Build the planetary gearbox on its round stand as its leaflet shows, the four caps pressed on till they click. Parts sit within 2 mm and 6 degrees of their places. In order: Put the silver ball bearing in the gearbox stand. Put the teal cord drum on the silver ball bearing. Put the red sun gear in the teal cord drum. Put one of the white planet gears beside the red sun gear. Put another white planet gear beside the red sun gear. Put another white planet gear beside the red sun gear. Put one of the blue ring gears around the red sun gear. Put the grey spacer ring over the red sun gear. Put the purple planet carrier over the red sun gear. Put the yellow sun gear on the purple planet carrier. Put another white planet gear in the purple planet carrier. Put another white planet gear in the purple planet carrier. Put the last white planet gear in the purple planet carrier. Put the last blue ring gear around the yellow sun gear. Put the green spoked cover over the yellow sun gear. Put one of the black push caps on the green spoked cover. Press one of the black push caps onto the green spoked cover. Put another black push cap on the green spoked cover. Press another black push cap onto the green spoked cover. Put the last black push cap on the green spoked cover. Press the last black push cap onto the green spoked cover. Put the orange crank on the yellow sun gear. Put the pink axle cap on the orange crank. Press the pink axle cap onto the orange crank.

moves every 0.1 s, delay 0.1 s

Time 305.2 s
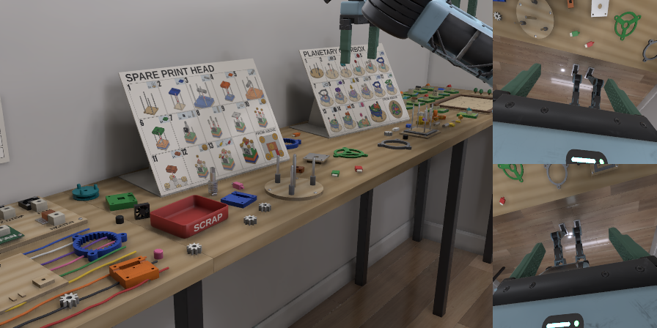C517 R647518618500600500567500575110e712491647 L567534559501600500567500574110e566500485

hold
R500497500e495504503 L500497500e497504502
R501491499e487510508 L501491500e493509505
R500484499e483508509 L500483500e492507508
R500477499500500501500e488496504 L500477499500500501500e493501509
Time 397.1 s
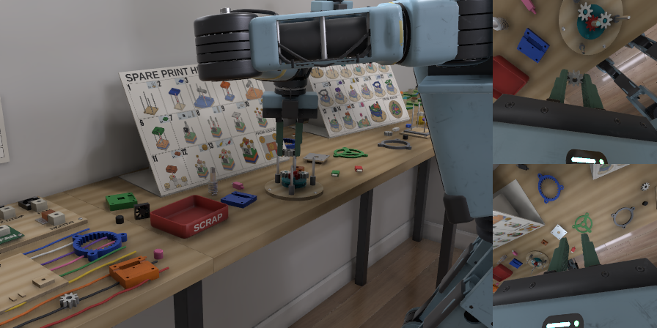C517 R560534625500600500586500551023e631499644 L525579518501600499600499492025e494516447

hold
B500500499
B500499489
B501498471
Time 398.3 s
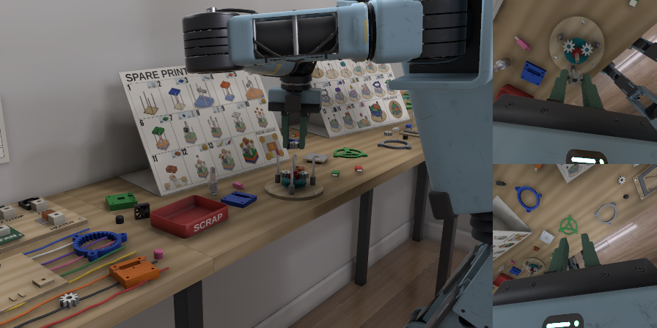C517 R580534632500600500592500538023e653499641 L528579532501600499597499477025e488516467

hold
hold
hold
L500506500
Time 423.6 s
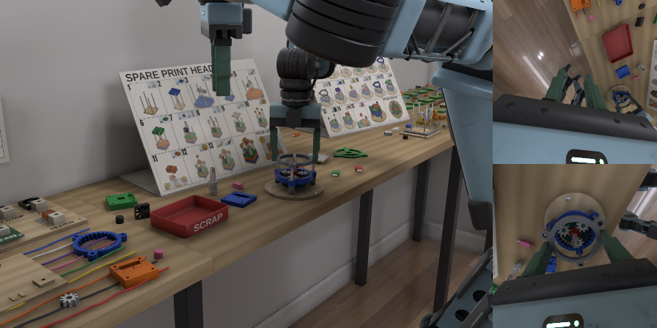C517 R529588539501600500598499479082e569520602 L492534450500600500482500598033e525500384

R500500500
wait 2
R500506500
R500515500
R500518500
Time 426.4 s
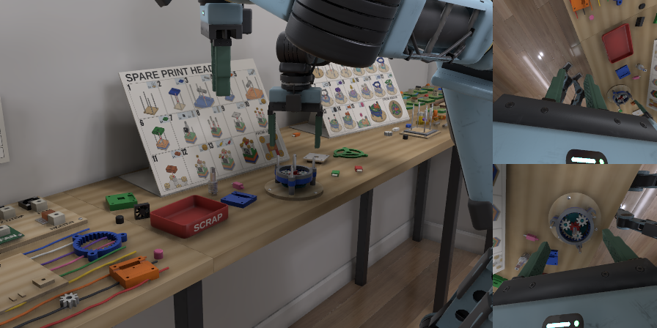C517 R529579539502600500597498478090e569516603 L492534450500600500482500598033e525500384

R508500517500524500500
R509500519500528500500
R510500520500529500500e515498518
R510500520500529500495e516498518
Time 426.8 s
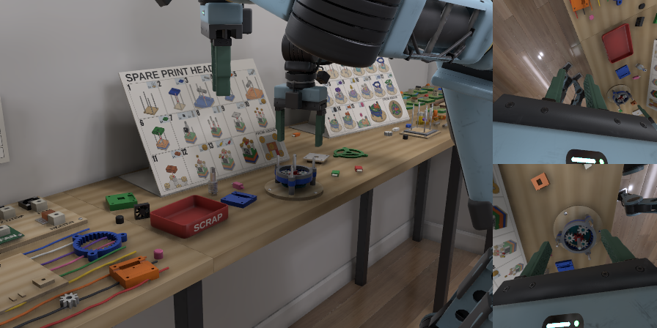C517 R533579546501600500583499444085e574516609 L492534450500600500482500598033e525500384

R510500520500530500500e516499517
R511500520500530500497
R510500520500530500500
R510500520500530500497
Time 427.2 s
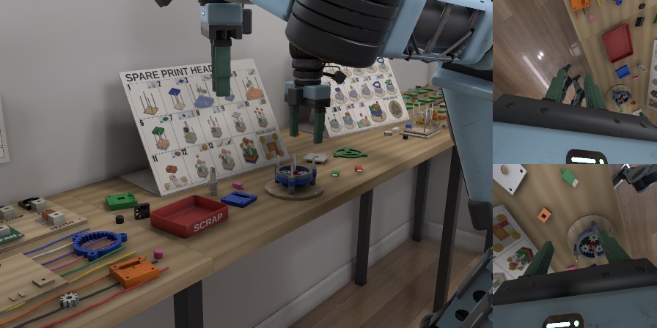C517 R537579555500600499550499413077e581516616 L492534450500600500482500598033e525500384

R510500521500530500500
R510500521500530500497
R510500520500529500500
R510500520500529499497
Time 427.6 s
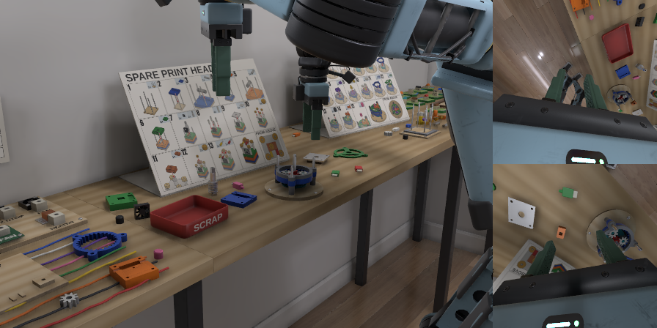C517 R542579564500600499507499400071e589516623 L492534450500600500482500598033e525500384

R510500520500530499500e518497512
R510500520500530500500
R510500520500530500500
R510500520500529500497
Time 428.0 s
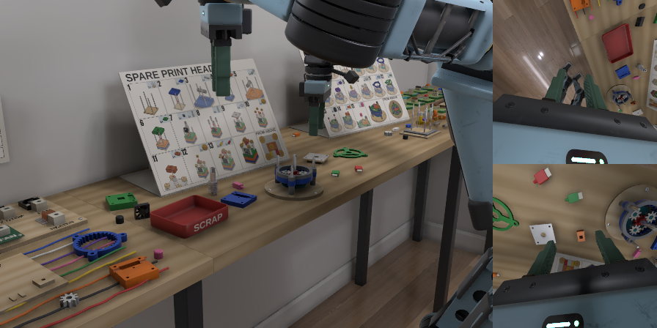C517 R546579573500600499463499407068e597516628 L492534450500600500482500598033e525500384

R510500520500529500500
R510500520500530500500
R510500520500530499500
R510500520500530499496e520497508
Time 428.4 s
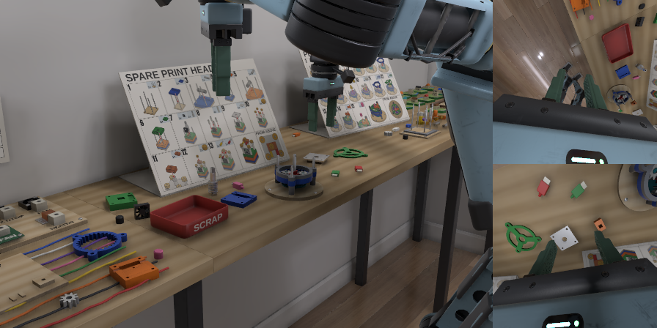C517 R551579581499600500427499432065e606517632 L492534450500600500482500598033e525500384

R510500520500530500500e520496507
R510500521500529500500
R511500521500529500500
R511499520500530500497
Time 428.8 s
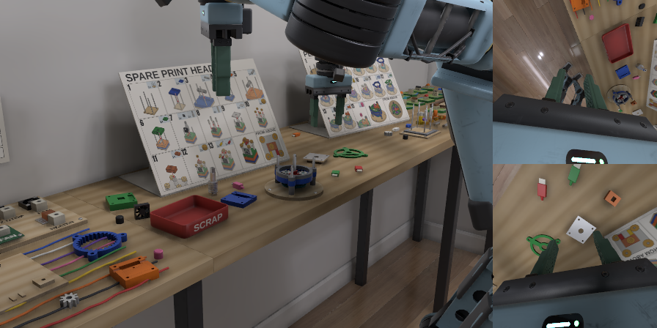C517 R555579590500600500404500471061e615516635 L492534450500600500482500598033e525500384

R510500520500530500500
R510500520499529499500
R510500520499529499500
R510500520500529500500
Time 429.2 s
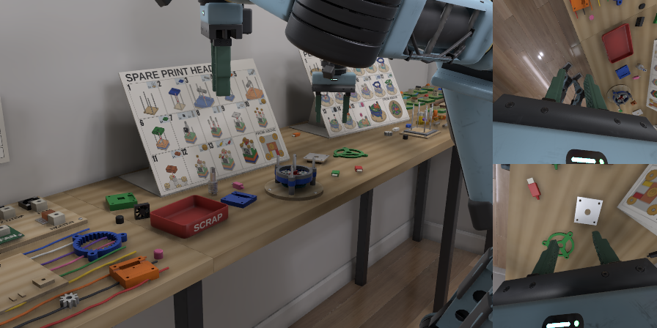C517 R560579599500600499401500515058e624516637 L492534450500600500482500598033e525500384

R509500517500525500500e516496502
R507500513500520500497e511495501
R503500508500511500500
hold
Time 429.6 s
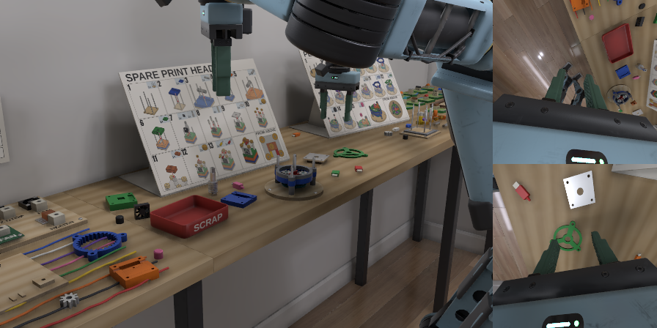C517 R563579605500600500412500547055e632515638 L492534450500600500482500598033e525500384

R500500500
R500500499500500500500
hold
R500500500
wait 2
B500499499
B502496497
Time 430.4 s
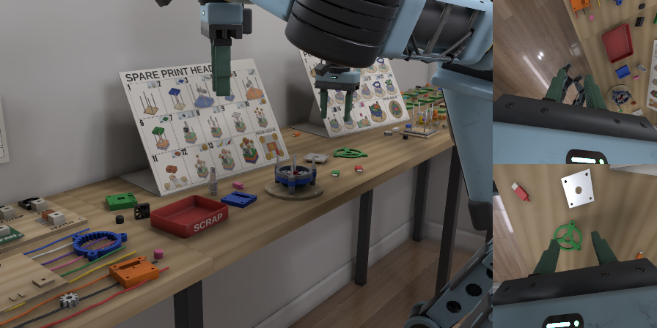C517 R563579606500600500412500548055e632515638 L492534450500600500482500598033e525500384

B503491494
B505486491
B506481488
B507477485
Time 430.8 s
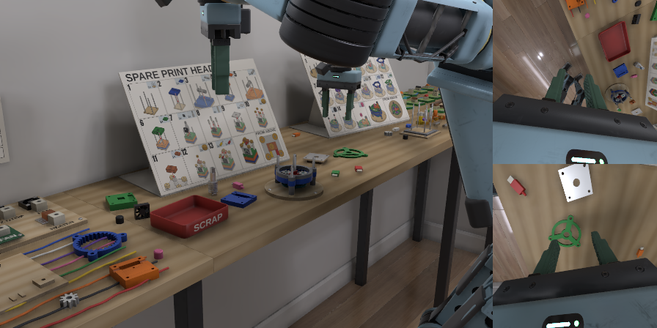C517 R565579610500600500413500550055e635515642 L491534456500600500484500599033e523500389

B508474482
B509471480
B510468479
B511465477
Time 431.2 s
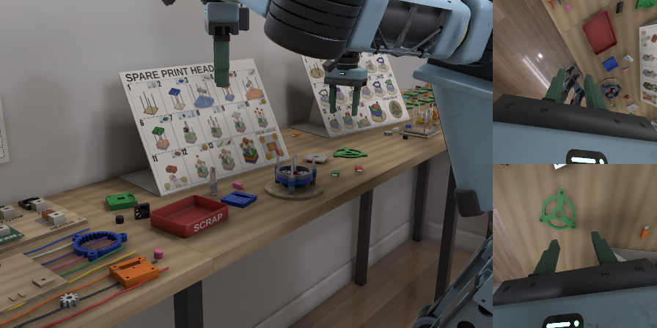C517 R573579624500600500416500554055e644515652 L491534474500600500489500599033e519500406

B512463476
B512463475
B511462475
B511462474
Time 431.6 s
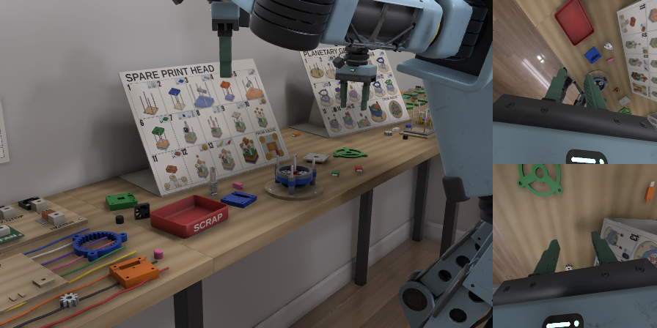C517 R585579644500600500420500560055e657515667 L492534500500600500496500600033e515500430

B511463475
B511465476
B511467478
B510469479
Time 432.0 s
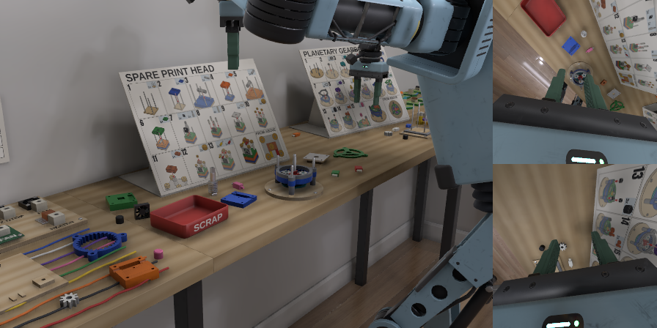C517 R599579663500600500425500566055e673515680 L495534527500600500504500600033e513500455

B509472481
B508475484
B507479486
B505484489
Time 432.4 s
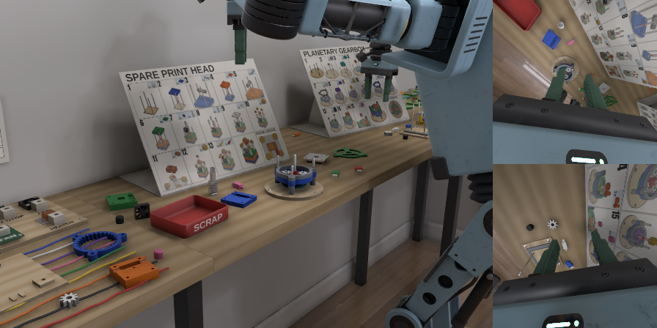C517 R610579677500600500429500570055e685515690 L499534547500600500510500600033e513500474

B504488492
B502493495
hold
hold
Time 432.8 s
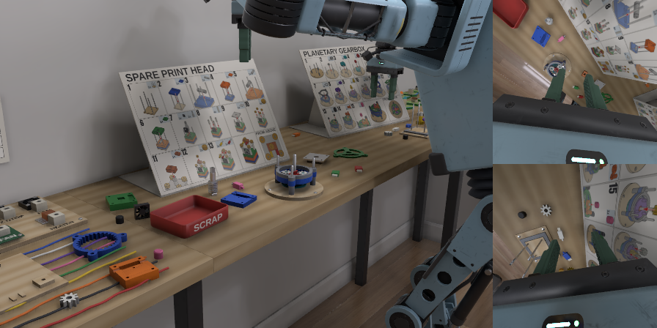C517 R615579683500600500431500572055e691515694 L501534556500600500512500599033e513500483

hold
hold
hold
hold
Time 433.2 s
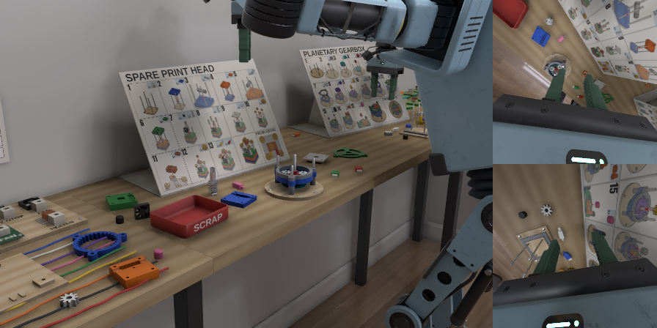C517 R615579683500600500431500572055e691515694 L501534555500600500512500599033e513500483

hold
R501499502
R509495513
R518491526
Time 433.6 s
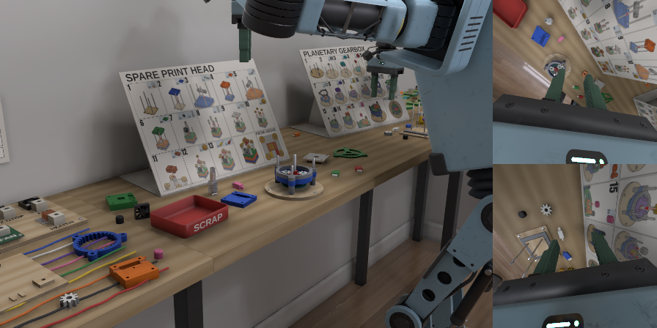C517 R616579683500600500430500572055e691515694 L501534556500600500512500599033e513500483

R527487538
R533484546
R535482549
R535482550
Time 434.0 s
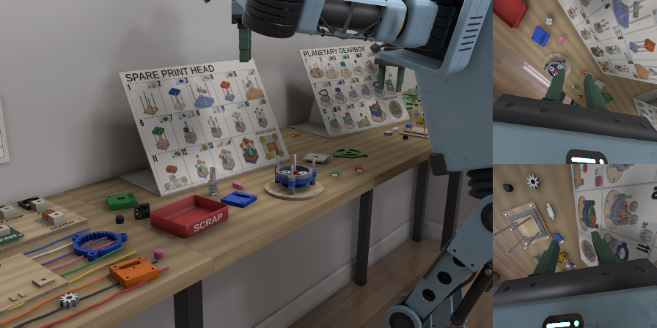C517 R626573698500600499431500572055e703512690 L501534556500600500512500599033e513500483

R535482550
R535483550501500499500
R534483551
R533486551
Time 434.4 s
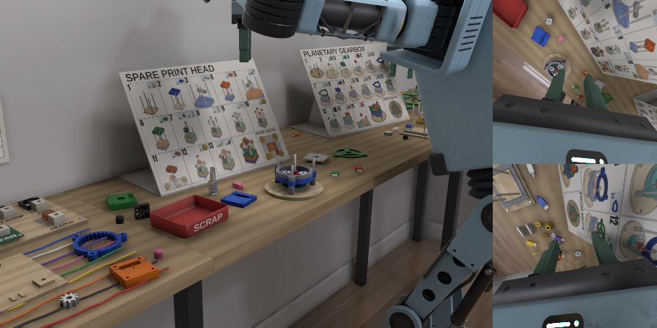C517 R642565719500600499431500572055e711510686 L501534556500600500512500599033e513500483

R527496553
R519508555e482498509
R504527549e470503514
R489541541
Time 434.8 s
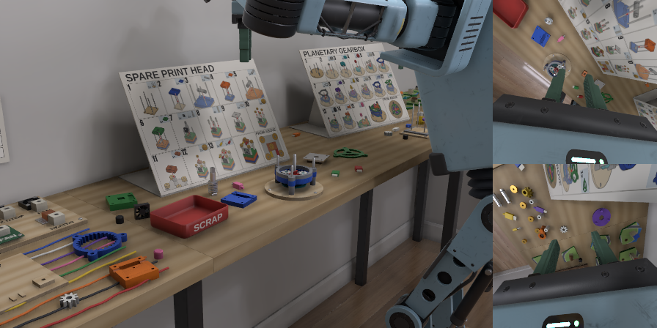C517 R654564742500600499431501572055e708510688 L501534556500600500512500599033e513500483

R479551531
R476550524
R478543517
R483533512
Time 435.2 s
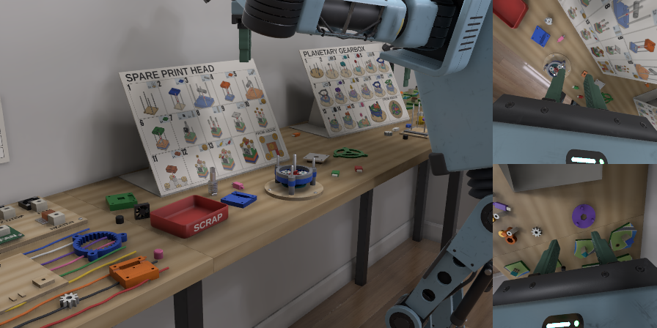C517 R648582756500600499431501572055e690516694 L501534556500600500512500599033e513500483

R490518506
R496506502
hold
hold
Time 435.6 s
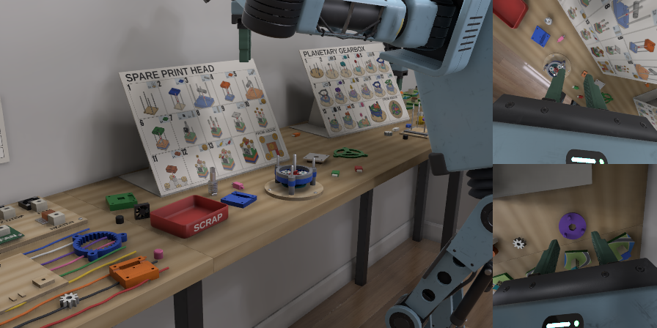C517 R643591760500600499431500572055e681520695 L501534556500600500512500599033e513500483

hold
hold
R501507500
R502514499
